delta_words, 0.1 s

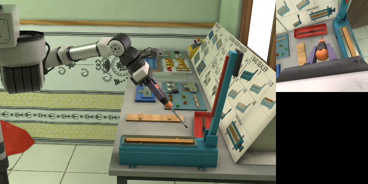R 83 422 1091, 64 77 -6, -8 -1 -100, 31. Base. Camera 1423, 0 36 93, 100 -1 0

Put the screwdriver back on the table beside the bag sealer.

R left 3 down 37 tipaway 0 close 9
